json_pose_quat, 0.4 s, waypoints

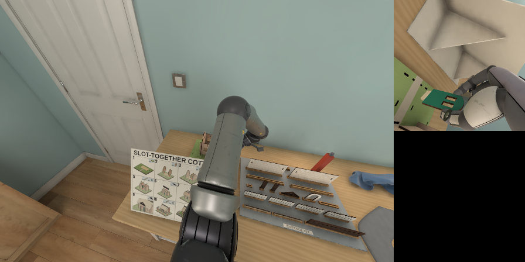R 50 -555 145, 55 -28 -79, 46 89 1, 15, tips 13 20 104, 12 57 105, 6 38 53, -8 36 47. Base. Head -75 40. Camera 72 -85 676, 20 -74 -64, -96 -27 0
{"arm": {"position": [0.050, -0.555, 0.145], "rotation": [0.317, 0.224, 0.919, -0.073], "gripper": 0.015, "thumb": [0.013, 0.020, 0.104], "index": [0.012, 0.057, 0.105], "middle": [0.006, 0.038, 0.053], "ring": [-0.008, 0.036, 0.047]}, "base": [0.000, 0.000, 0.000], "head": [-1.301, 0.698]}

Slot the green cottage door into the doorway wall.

{"arm": {"position": [0.087, -0.577, 0.133], "rotation": [0.293, 0.443, 0.834, -0.152], "gripper": 0.001, "thumb": [0.014, 0.037, 0.099], "index": [0.015, 0.041, 0.100]}, "head": [-1.299, 0.699]}
